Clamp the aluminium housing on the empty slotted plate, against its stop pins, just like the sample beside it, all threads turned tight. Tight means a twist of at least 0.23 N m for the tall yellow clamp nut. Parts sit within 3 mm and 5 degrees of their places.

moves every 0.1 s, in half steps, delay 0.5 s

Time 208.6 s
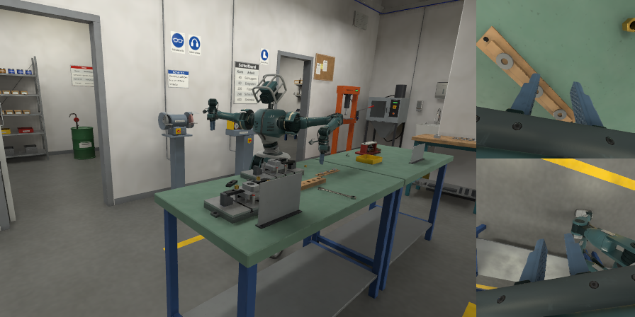C513 R454571806500600500533500594026e448543876 L653611712500600500510500599044e691539773

L541514508501460498500
L521506502500480500500
L507502500498494499500
hold
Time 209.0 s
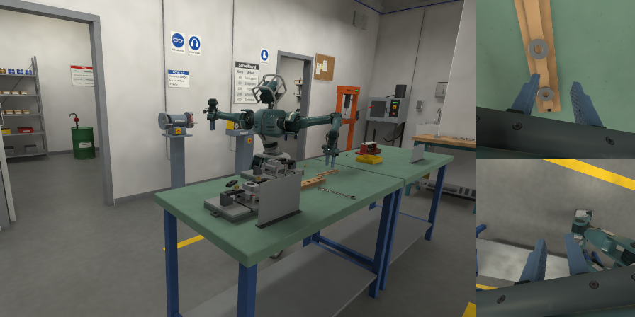C513 R454570806500600500533500594026e448543876 L669616714500600500455500589044e691537781

hold
L499514502503500499500
L499526502503500499460
L497520501501500498460
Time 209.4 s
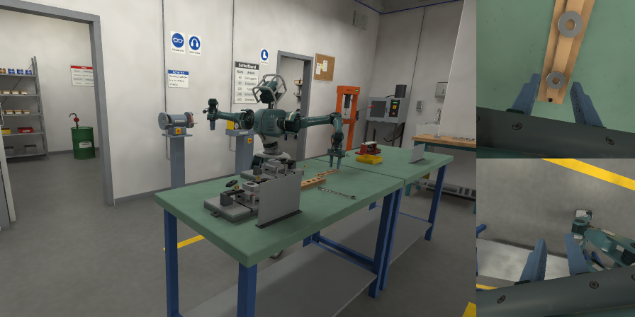C513 R454570806500600500533500594026e448543876 L676618715500600500434500575044e691538784

L498506499500500500460
L499500502500500500465
hold
L500500500
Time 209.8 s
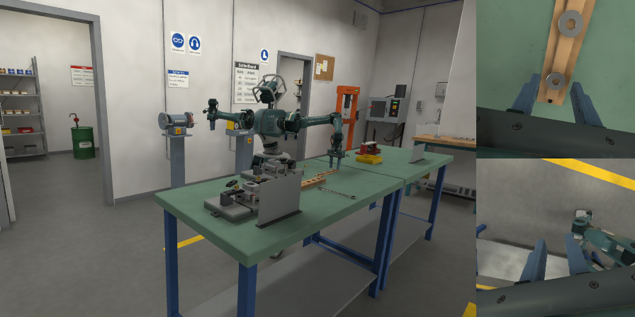C513 R454571806500600500533500594026e448543876 L676620716501600501434500575044e691538784

hold
hold
L498476499
L493450500500502500500
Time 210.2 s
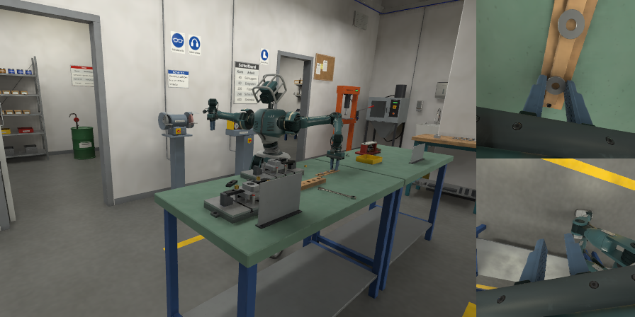C513 R454570806500600500533500594026e448543876 L676622716501600501434500575026e691538782

L472430496500508500500e498492511
L446426488500514500500e501500496
L418442479500518500500e503504471
L397466475502524501500
L388482474502526501500
L386484473499528502500
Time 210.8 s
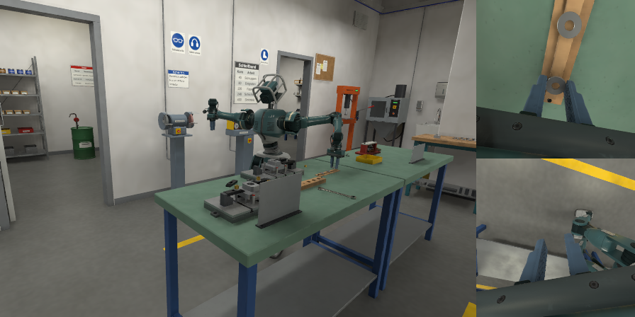C513 R454570806500600500533500594026e448543876 L675617716501600501434500575026e691536784

L386486473499526502500
L386486473501526503500
L386486473501526503500
L386486473499526502500
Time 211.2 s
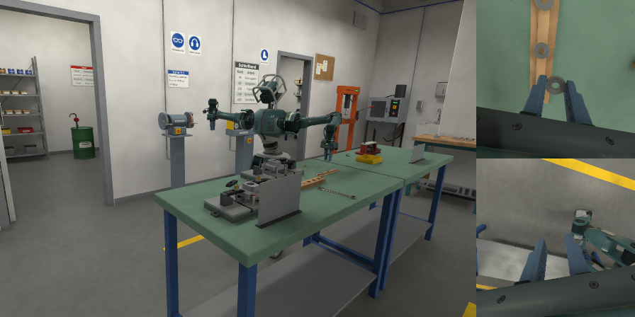C513 R454570806500600500533500594026e448543876 L659605712501600501444500583026e691537778

L386486473500526500500
L387486471500528500500
L387486471499528502500
L388486474499526502500
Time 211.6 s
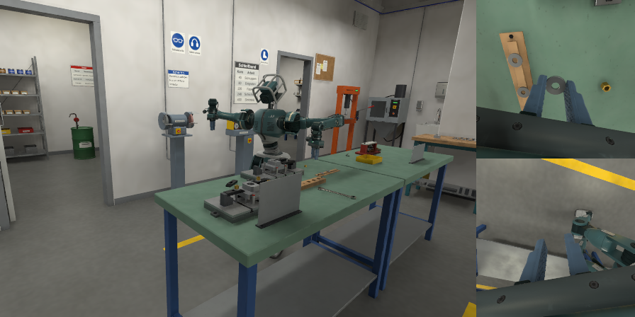C513 R454570806500600500533500594026e448543876 L638602708501600501459500591026e688541758

L389486475499526502500e409526413
L394486476499524502500e410514426
L415488480499520502500e423512447
L439492486499514502500e444506465
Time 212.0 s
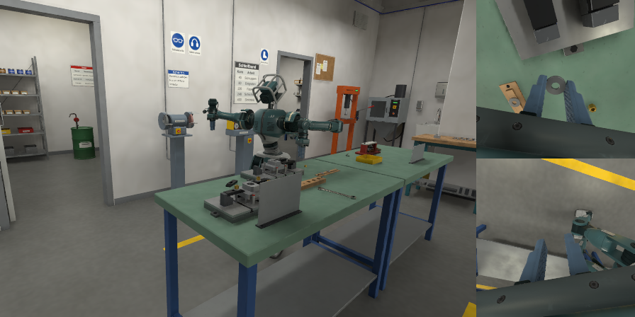C513 R454570806500600500533500594026e448543876 L611599701501600501481499598026e677549735

L471498493e474502485
L492500497500502500500
hold
hold
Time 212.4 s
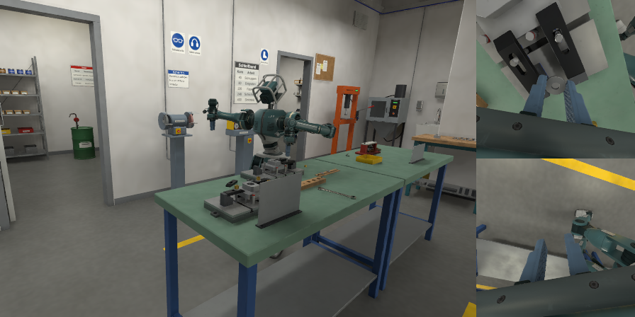C513 R454571806500600500533500594026e448544875 L587596696500600501500499600026e658555717

hold
L496502499
L493506500
L490508501
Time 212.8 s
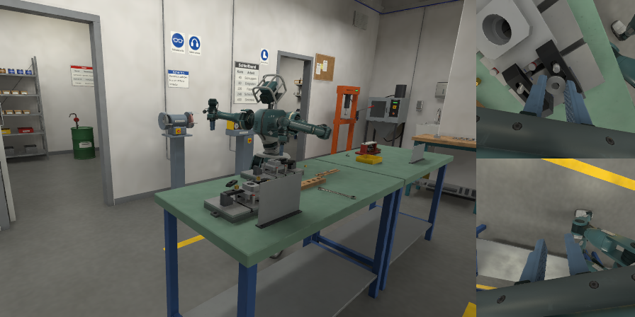C513 R454570806500600500533500594026e448543876 L579595695499600501506500600026e650556712

L491508499499500502500
L489506498
L489506498
L491506499
L496508499500498500500
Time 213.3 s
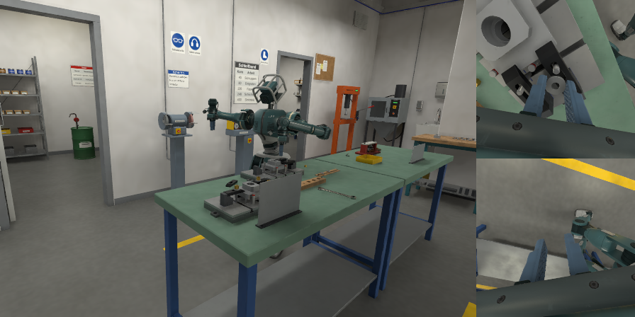C513 R454570806500600500533500594026e448543876 L578595695500600501506499600026e650556712

L497510501
L499512502
L500512500
L501512498
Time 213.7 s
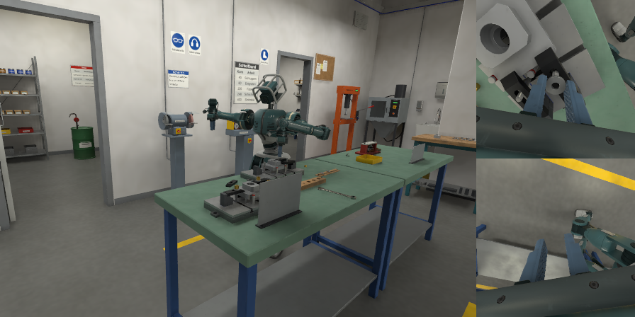C513 R454570806500600500533500594026e448543876 L576597694499600500506500600026e648557711

L500512500
L500512500
hold
L500502500
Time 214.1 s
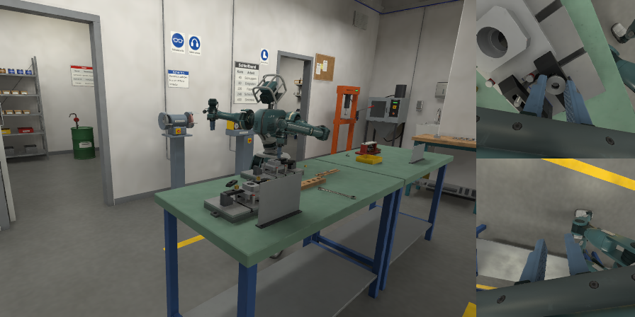C513 R454570806500600500533500594026e448543876 L575599694499600500505500600026e648558711

hold
hold
L500500500500500500512
hold
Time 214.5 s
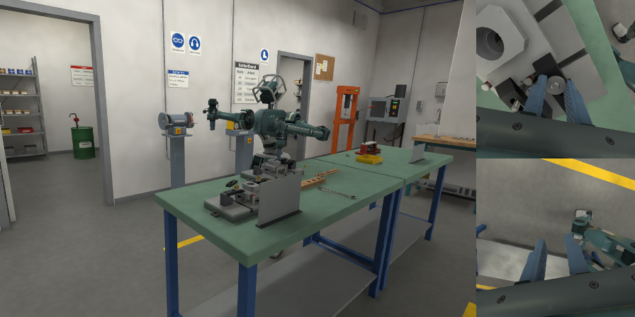C513 R454570806500600500533500594026e448543876 L575602694499600500506500600026e648559711

hold
hold
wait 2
L502474501
L509450501500498500500
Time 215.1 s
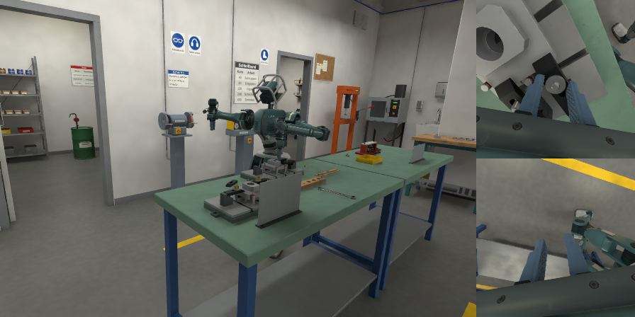C513 R454570806500600500533500594026e448543876 L575602694499600500506500600038e648559711

L531446504500492500500
L558462507500486500508
L589494511500478500500
L610522510502472501500
L618536513503470499500
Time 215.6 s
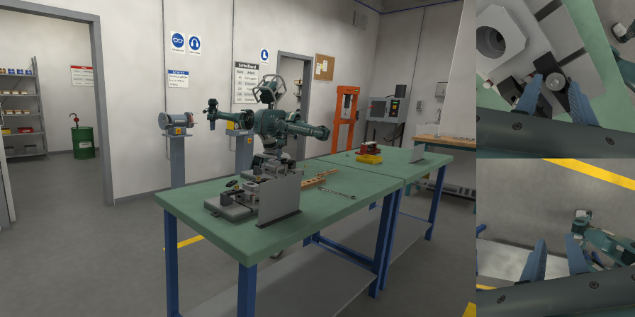C513 R454570806500600500533500594026e448543876 L576598694499600500505500600038e648558711

L621536513501468498500
L618538513501468498500
L618538513501468498500
L621538513501470498500
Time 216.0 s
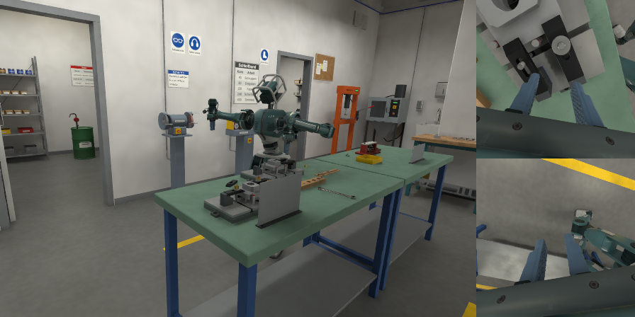C513 R454571806500600500533500594026e448543876 L590593696499600500493500600046e658554716

L621536513500470500500e541468594
L619536511500468500500e531472587
L617536512501468498500e522470576
L617536512501470498500e513474564
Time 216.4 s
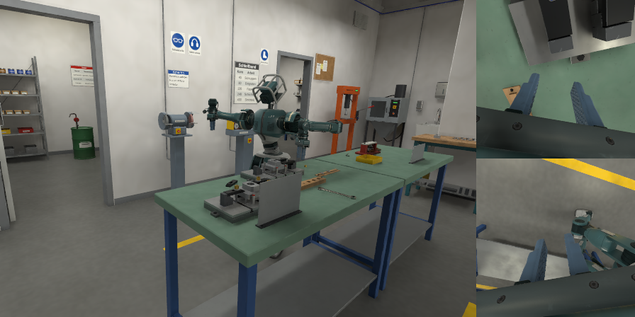C513 R454570806500600500533500594026e448543876 L616601698499600501470499595046e677549736

L606534510498474499500e510482554
L578536508498480499500
L544534505501488498500
L518522502501494498500
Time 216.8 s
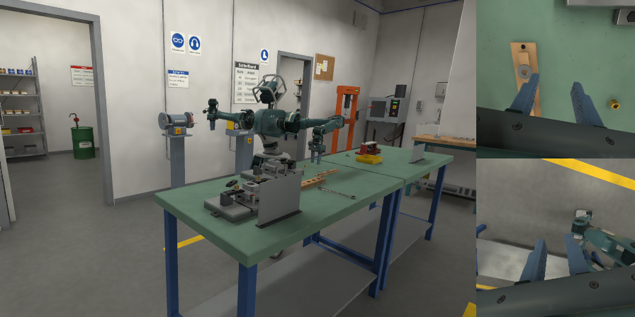C513 R454571806500600500533500594026e448543876 L641609700499600501449499586046e687541755

L506508499
hold
hold
hold
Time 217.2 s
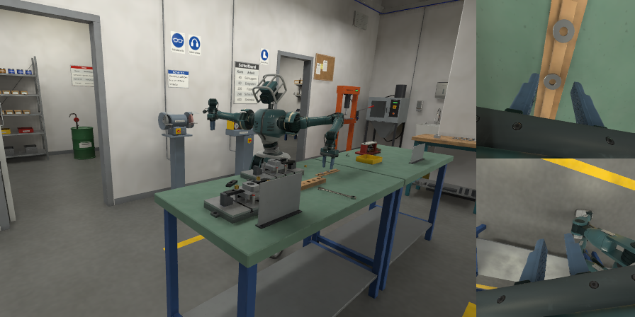C513 R454570806500600500533500594026e448543876 L661616702500600501435499576046e690537767

hold
hold
L498500499
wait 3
L499514504
L500526507500500500460
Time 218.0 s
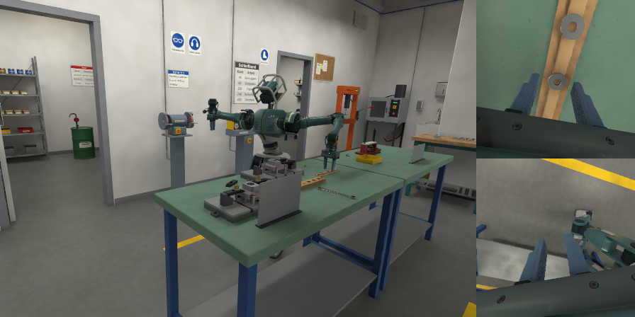C513 R454570806500600500533500594026e448543876 L662618702500600501433500575046e690537766

L498520506500500500460
L499508502500500500460
L500500500500500500464
hold
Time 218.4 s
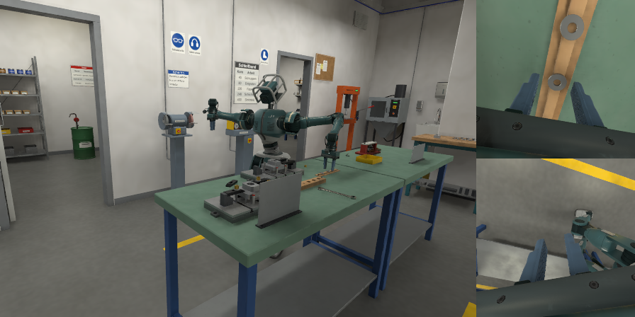C513 R454570806500600500533500594026e448543876 L662618702500600501433500575046e690537766

hold
hold
L500500500
hold
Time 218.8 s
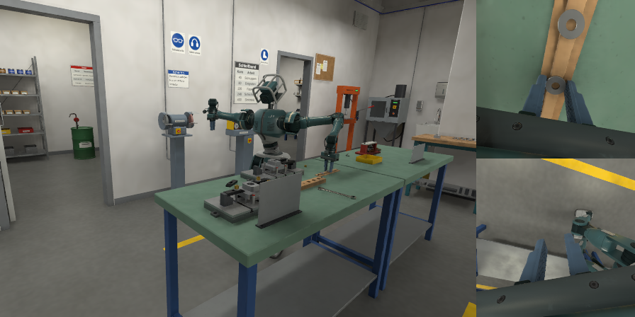C513 R454570806500600500533500594026e448543876 L662622703500600501433499575027e689537766

hold
L498476499500502500500
L492448497500504500500
L471426493500510500500
L445422485500518500500e498508484
L417440474500526500500e495522453
L399466467500532500500e486528426
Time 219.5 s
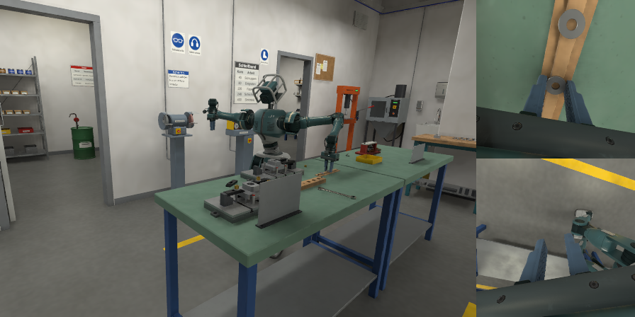C513 R454570806500600500533500594026e448543876 L662621703500600501434499575026e689537766

L390478463500534500500e479532412
L389482465500534500500e469538405
L390482463499536502500
L387484464499536502500
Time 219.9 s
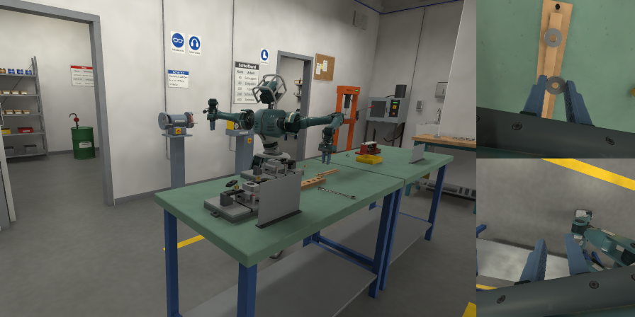C513 R454571806500600500533500594026e448543876 L654606701500600501441500581026e689537766

L387482464499534502500
L390482463500534500500
L393482466500534500500
L399482467499534502500
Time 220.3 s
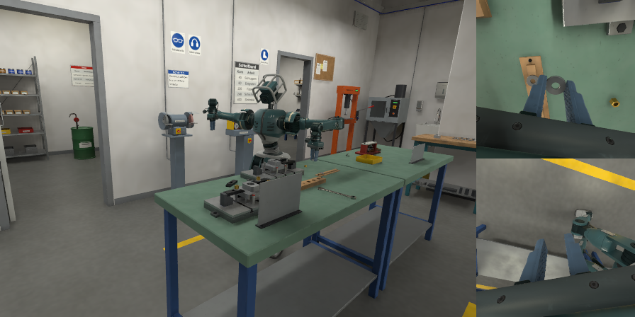C513 R454571806500600500533500594026e448543876 L631602694501600501463500593026e685543749

L417486474499526502500
L441490480499518502500
L469496492500510500500
hold
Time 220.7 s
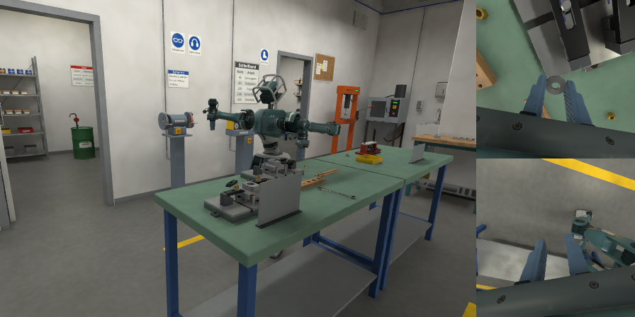C513 R454570806500600500533500594026e448543876 L607598686500600501488499599026e672552728

L500500500
hold
hold
hold
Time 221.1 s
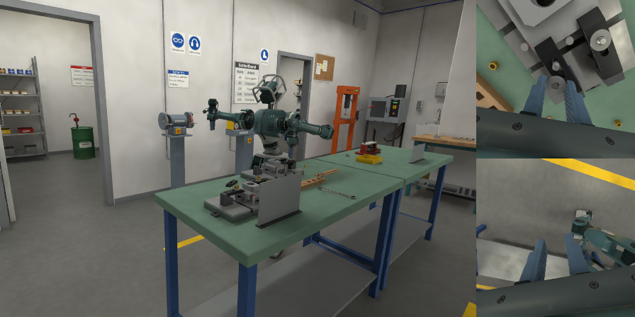C513 R454571806500600500533500594026e448543876 L591595682500600501506499600026e657557716

hold
L503500499
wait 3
L497502501
L493504500
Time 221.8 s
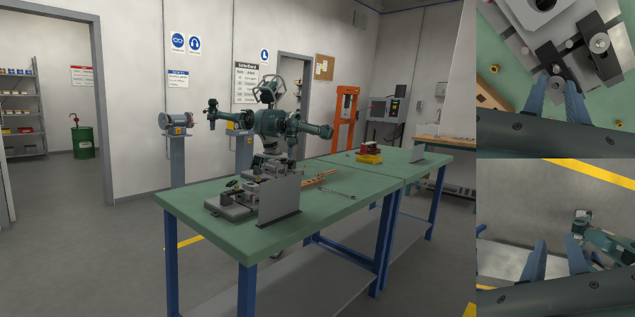C513 R454570806500600500533500594026e448543876 L590595682500600501506499600026e655557715

L491506499
L489506498
L489506498
L490506501501498503500
L490506501
L494508498
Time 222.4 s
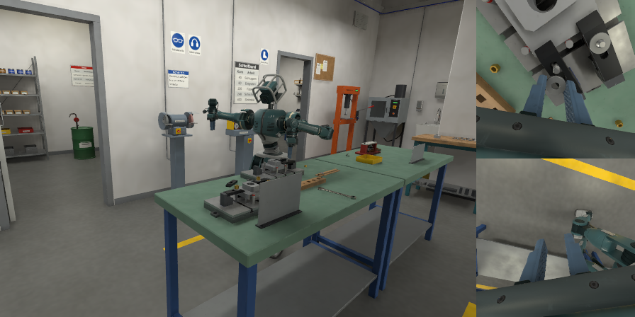C513 R454570806500600500533500594026e448543876 L590596682500600501506499600026e655557715

L497510498e497496498
L500512500
L500512500
L502512501
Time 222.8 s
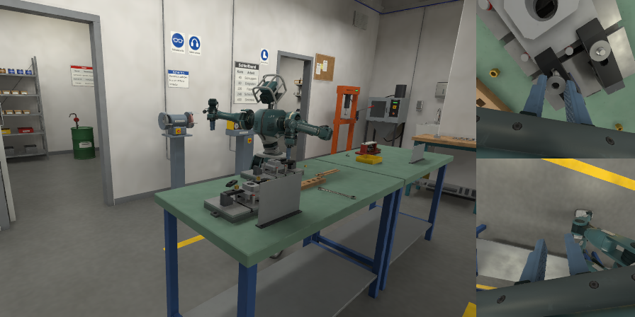C513 R454571806500600500533500594026e448543876 L588597681499600501506499600026e654558714

L500512500
L500512500
L500508500
hold
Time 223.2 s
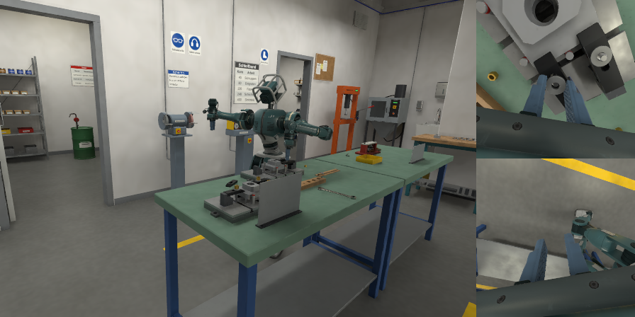C513 R454570806500600500533500594026e448543876 L587599681499600501505499600026e654558714

hold
L500502500501500498512
hold
L500502500500500500500
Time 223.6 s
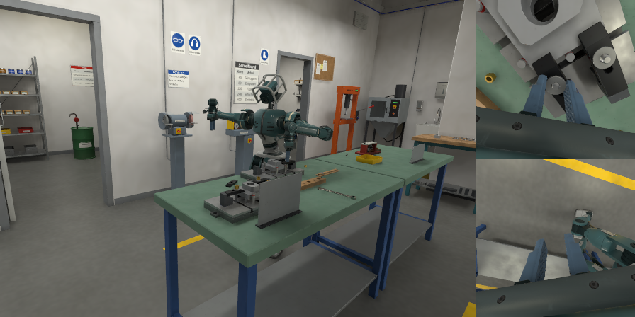C513 R454570806500600500533500594026e448543876 L587601681499600501505499600026e654558715

hold
hold
hold
L502474501
L507442507
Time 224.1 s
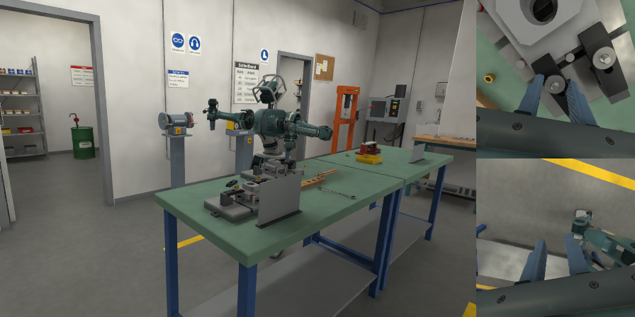C513 R454571806500600500533500594026e448543876 L587602681499600501505499600038e654558714

L524420533500502500500
L545418563498504499500
L562430584498506499500
L570446594498508499500
